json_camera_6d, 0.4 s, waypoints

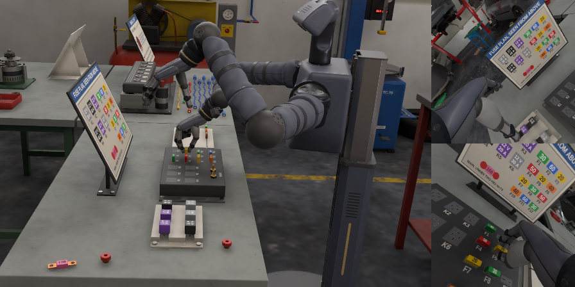R -107 19 1874, -11 93 34, -99 -9 -6, 4, tips 14 35 124, 24 55 125, 6 55 125, -10 43 56, -22 41 51. L -131 -117 1465, -5 94 35, 98 10 -15, 96, tips 15 12 123, 21 -106 124, 4 -106 125, -13 -107 122, -28 -104 102. Base. Camera 1554, 5 -94 -35
{"right": {"position": [-0.107, 0.019, 1.874], "rotation": [0.026, 0.343, -0.939, -0.994, -0.094, -0.062], "gripper": 0.004, "thumb": [0.014, 0.035, 0.124], "index": [0.024, 0.055, 0.125], "middle": [0.006, 0.055, 0.125], "ring": [-0.010, 0.043, 0.056], "little": [-0.022, 0.041, 0.051]}, "left": {"position": [-0.131, -0.117, 1.465], "rotation": [0.174, -0.336, 0.926, 0.984, 0.104, -0.147], "gripper": 0.096, "thumb": [0.015, 0.012, 0.123], "index": [0.021, -0.106, 0.124], "middle": [0.004, -0.106, 0.125], "ring": [-0.013, -0.107, 0.122], "little": [-0.028, -0.104, 0.102]}, "base": [0.000, 0.000, 0.000]}

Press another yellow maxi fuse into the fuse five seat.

{"right": {"position": [-0.107, 0.024, 1.875], "rotation": [0.026, 0.344, -0.939, -0.994, -0.092, -0.061], "gripper": 0.000, "thumb": [0.017, 0.059, 0.115], "index": [0.021, 0.043, 0.119], "middle": [0.005, 0.044, 0.120], "ring": [-0.010, 0.043, 0.056], "little": [-0.022, 0.041, 0.052]}, "left": {"position": [-0.132, -0.116, 1.465], "rotation": [0.173, -0.337, 0.926, 0.984, 0.103, -0.147], "gripper": 0.096, "thumb": [0.015, 0.012, 0.123], "index": [0.021, -0.106, 0.124], "middle": [0.004, -0.106, 0.125], "ring": [-0.013, -0.107, 0.122], "little": [-0.028, -0.104, 0.102]}, "base": [0.000, 0.000, 0.000]}
